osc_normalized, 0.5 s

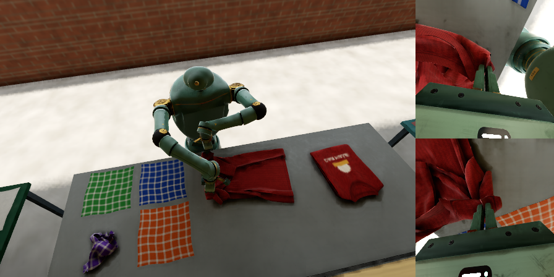R 630 -98 937, 1 -1 -100, 94 -35 1, 6. L 385 -48 939, 0 0 -100, -100 4 0, 5. Base. Camera 1077 -203 1955, -61 14 -78, 28 96 -4

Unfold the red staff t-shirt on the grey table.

[-0.018, -0.116, -0.198, 0.274, -0.046, 0.112, 0.87, -0.013, -0.105, -0.186, 0.141, -0.008, -0.055, 0.88, 0.000, 0.000, 0.000]
